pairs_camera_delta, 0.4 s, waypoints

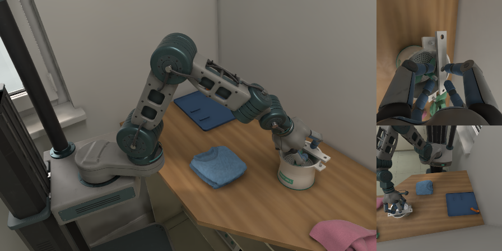R 368 69 955, 60 39 70, 80 -23 -56, 41, tips 0 -30 157, 30 0 157, 0 30 157, -30 0 157. Base. Camera 793, -8 -79 -60

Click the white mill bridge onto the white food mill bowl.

position x=+3 y=-18 z=-11 rotation rx=-9.4 ry=-8.5 rz=+12.5 grip=+12 thumb thumb_x=+0 thumb_y=-6 thumb_z=+0 index index_x=+6 index_y=+0 index_z=+0 middle middle_x=+0 middle_y=+6 middle_z=+0 ring ring_x=-7 ring_y=+0 ring_z=+0 | base forward=+0 left=+0 turn_left=+0.0
